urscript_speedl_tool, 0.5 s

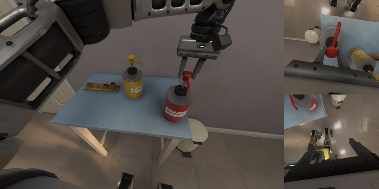R 254 68 59, 0 100 0, 99 0 -14, 110. L 168 192 305, 0 100 1, -97 0 22, 37. Base. Camera 443, 0 70 72, 100 0 0

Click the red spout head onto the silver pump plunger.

speedl(in_tool([0.000, 0.000, 0.000, 0.00, 0.00, 0.00]), a=5) # right
rq_move(0) # right
speedl(in_tool([0.001, 0.000, 0.040, -0.01, 0.00, 0.00]), a=5) # left
rq_move(202) # left
set_base([0.000, 0.000, 0.000])
